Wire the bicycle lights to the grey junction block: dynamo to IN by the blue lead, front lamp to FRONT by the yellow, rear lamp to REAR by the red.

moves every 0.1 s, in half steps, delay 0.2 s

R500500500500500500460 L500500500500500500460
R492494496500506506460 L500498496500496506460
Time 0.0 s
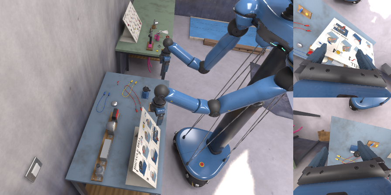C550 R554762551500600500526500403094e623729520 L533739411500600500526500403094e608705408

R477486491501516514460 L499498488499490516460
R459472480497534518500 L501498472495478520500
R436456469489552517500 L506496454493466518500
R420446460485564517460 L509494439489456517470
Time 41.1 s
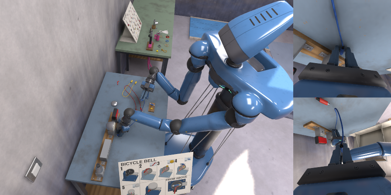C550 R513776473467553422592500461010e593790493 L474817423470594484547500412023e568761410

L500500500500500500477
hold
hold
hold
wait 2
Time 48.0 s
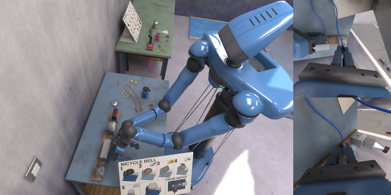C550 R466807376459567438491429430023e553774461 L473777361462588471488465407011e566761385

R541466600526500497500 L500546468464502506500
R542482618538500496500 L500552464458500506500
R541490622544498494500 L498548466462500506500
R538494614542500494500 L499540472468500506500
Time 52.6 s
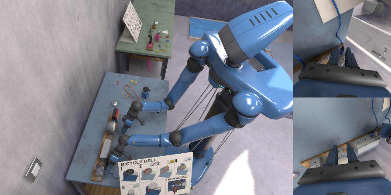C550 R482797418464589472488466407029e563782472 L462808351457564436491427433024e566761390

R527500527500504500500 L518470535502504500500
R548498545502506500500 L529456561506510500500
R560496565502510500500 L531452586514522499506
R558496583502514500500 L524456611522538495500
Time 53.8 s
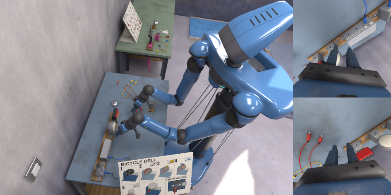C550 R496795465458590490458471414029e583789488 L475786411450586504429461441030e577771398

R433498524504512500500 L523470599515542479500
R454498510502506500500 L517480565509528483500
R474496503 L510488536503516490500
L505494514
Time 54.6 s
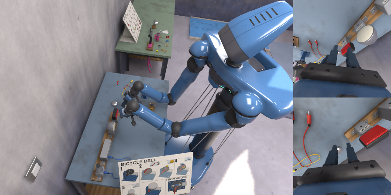C550 R480795474458591497448473419029e569786487 L482779438474592530406484470030e567761405

R500500500
B500494492
B499484477
B497473461
B496464448
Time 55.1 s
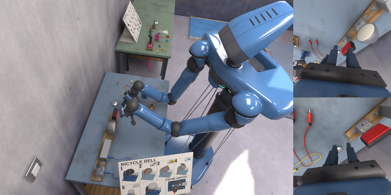C550 R480794480458591499446474420029e570786492 L481778443475591532405484472030e565761410

B495457439
B494454434
B493454433
B494457436
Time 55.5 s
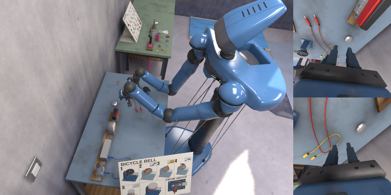C550 R483795520458591505434474430029e573786512 L478779484480592535402484487030e557761431

L504496496 B495462443
B496469454
B497478467
B499489483
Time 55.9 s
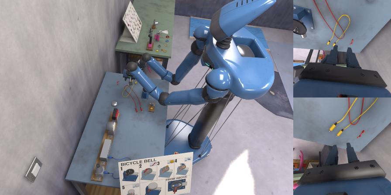C550 R496795565460591512422473443029e583786542 L485779531487592537402484506030e552761465

hold
hold
hold
hold
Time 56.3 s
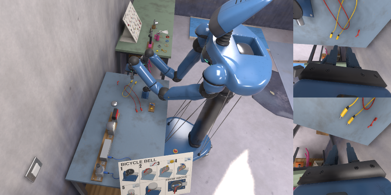C550 R500795575460591514420473447029e587786551 L487779541489592538402484510030e552761477

hold
hold
hold
hold
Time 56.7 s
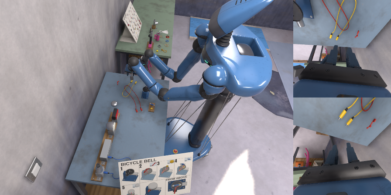C550 R500795575460591514420473447029e587786551 L487779541489592538402484510030e552761476

hold
L502502500
R502500508500502500500 L506512508500504498500
R507500516500504500500 L513528517500510494500
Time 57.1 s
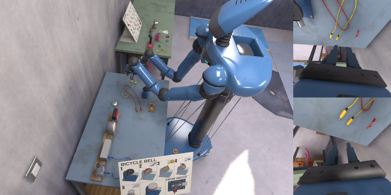C550 R500795575460591515420474446029e587786551 L487779540489592538402484510030e552761476

R511500525502506498500 L526552531499518490500
R514498535502510496500 L536574542497524486500
R516498541502512496500 L541584548497526484500
R516500539502510498500 L538580546497526486500
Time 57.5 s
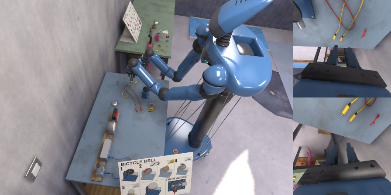C550 R501795579462591517417475449029e587786551 L491788546498592538403490520030e552761477

R512500529500508498500 L530560532497520490500
R507498518 L519536519498512494500
R504498508 L506514508
L502504502
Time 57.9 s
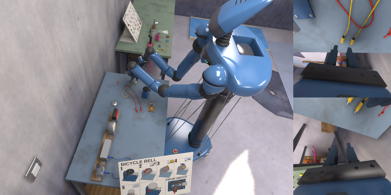C550 R504795587465592519414476455029e587786553 L499803554513593535407500537030e552757482

hold
hold
hold
hold
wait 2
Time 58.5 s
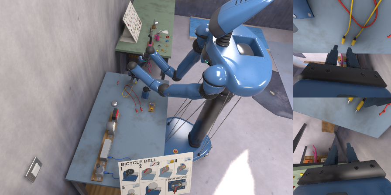C550 R505795587465592520414477455029e587786553 L499804555514593534407500538030e552756483

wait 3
L500514500
L498530500500498500500
L498544500
L498548500502498500500
L500540500
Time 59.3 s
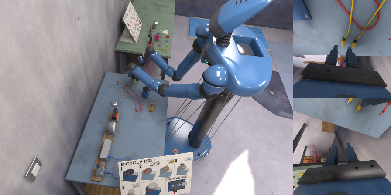C550 R505795587465592520414477455029e587786553 L499809555514593535407500537030e552756483

L500526498
L500512500
L500504500
hold
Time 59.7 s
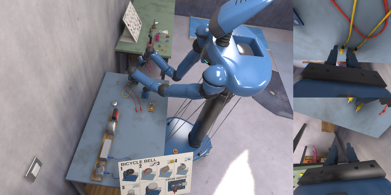C550 R505795587465592520414477455029e587786553 L499817555514593535407500536030e552756483

L500500500500500500471
hold
hold
hold
hold
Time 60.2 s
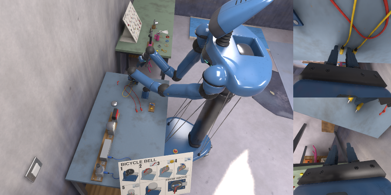C550 R505795587465592520414477455029e587786553 L499817555514593535407500536020e552756483

hold
hold
hold
R500502500500502498500 L500488500
R502508500 L502474498500498500500
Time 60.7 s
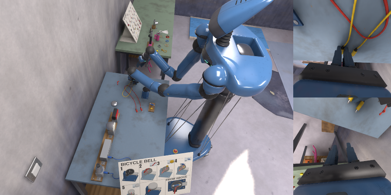C550 R505795587465592520414477455029e587786553 L499817555514593535407500536011e552756483

R502516500500500496500 L508460492500490500500
R504522502498500492500 L517452485502478498500
R504522502498500492500 L525456477504466498500
R504522500498500492500 L528466468504460498500
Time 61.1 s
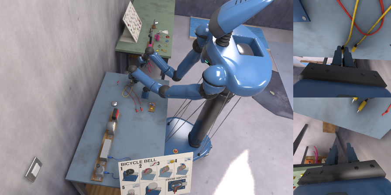C550 R505797587468593519413479456029e587786553 L500810554511592536405500531011e553759481

R502516500498500494500 L525478475504468500500
R502510500500500496500 L517488485502480500500
L508496494500490498500
hold
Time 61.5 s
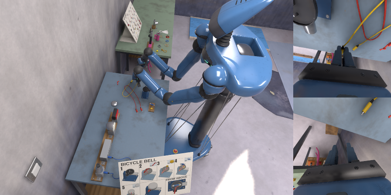C550 R505802587473595518412483457029e587786554 L505804548502591541400499506011e562770474

hold
hold
L500498498
hold
hold
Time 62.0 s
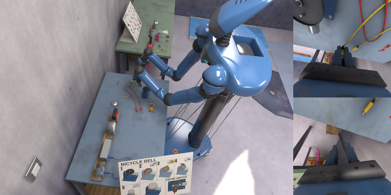C550 R506802587473595518412483456029e587786554 L505803548502591541400500503011e563771473

R500498502
hold
hold
hold
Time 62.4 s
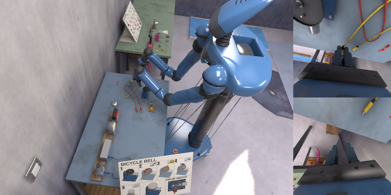C550 R506802588473595518412483456029e587786554 L505803548502591541400500503011e563771473

R500496500 L502496500
R500484500e500484500 L500482500e502484500
R500466500e500466500 L500466500e502466500
R502452500e498456500 L500452500e500458500
R502450498e496458502 L502450500e500458500
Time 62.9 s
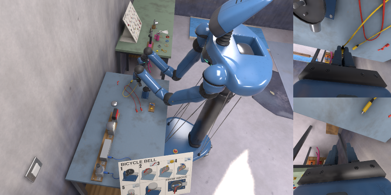C550 R505799588473595518412483456029e586785554 L505800548502591541400500503011e563769473

R502454500e498460500 L502454500e500460500
R500460500e500460500 L500460500e502462500
R500462500e500460500 L500462500e502462500
R500468500e504462498 L500470500e502462498
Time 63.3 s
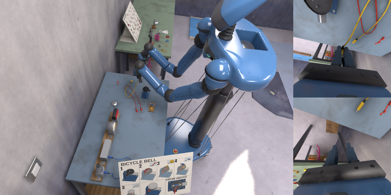C550 R506789588473595518412483456029e586775554 L506790548502591541400500503011e563760474

Re506472498 L500484500e504474498
hold
R500500500
hold
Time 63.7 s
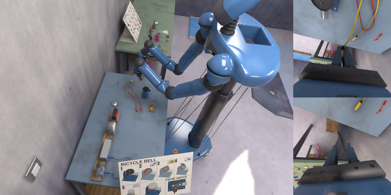C550 R506784588473595518412483456029e587767554 L506785548502591541400500503011e563752473

hold
hold
B499506508
B498518525
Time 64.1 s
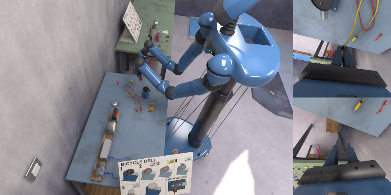C550 R506784588473595518412483456029e587768554 L505785548502591541400500503011e563752473

B496530542
B495538552
B494540554
B495535547
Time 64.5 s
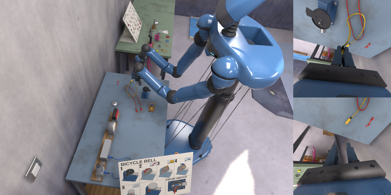C550 R498784569472595515416483449029e583768544 L501785529498592540400500494011e565752462

R504498504 B497522531
B499507512
hold
hold
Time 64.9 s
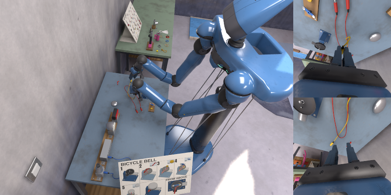C550 R491783534470594513423484438029e577768521 L499784495493591542402501482011e571752438

hold
hold
hold
hold
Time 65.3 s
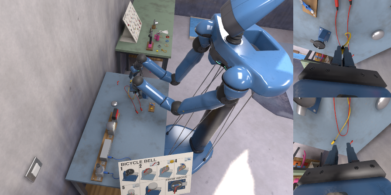C550 R491784540470595512423483439029e577768522 L499785501493592540402500482011e571752439

hold
hold
hold
hold
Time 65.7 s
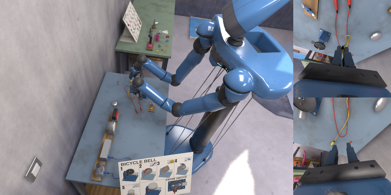C550 R491783538470595512423483439029e577768522 L499785498493591540402500482011e571752438

hold
R494510496500504496491
R484526497500508492500
R468548498497514486500
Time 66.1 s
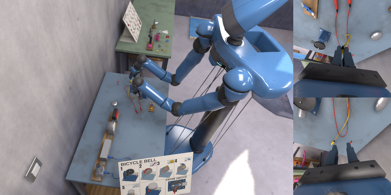C550 R491784538470595512422484439029e577768522 L499785499493591540402500482011e571752438

R456568494495522480500
R452576493493526478500
R453572490493524478500
R466552492493518484500
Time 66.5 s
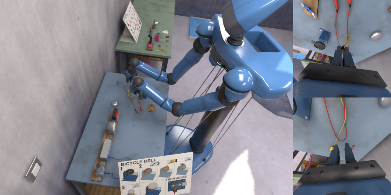C550 R483796537484598512413492450020e569765522 L499785499493591540402500482011e571752438

R480530495496512492500
R492514498
hold
R500500500500500500500
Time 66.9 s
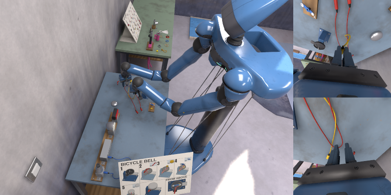C550 R476806536496599510408500462020e558759523 L499785499493591540402500482011e571752438

hold
hold
hold
hold
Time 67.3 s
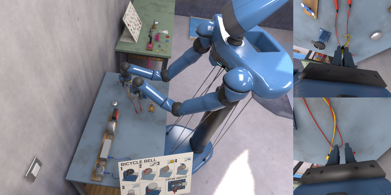C550 R476807536496599510408500462020e557758523 L499785499493591540402500482011e571752438

R502498500
R502498498
R500500498
hold
hold
